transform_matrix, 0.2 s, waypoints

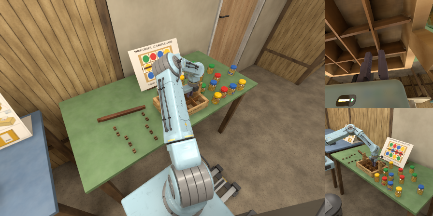R 491 -431 81, 0 0 -100, -5 -100 0, 16. Base. Camera 5 140 752, 55 -38 -75, -57 -82 0
matrix: 0.999 -0.053 -0.004 0.491 -0.053 -0.999 0.003 -0.431 -0.004 -0.003 -1.000 0.081; gripper: 0.016
base: 0.000 0.000 0.000

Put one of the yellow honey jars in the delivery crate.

matrix: 0.999 -0.054 -0.004 0.491 -0.054 -0.999 0.004 -0.431 -0.004 -0.003 -1.000 0.132
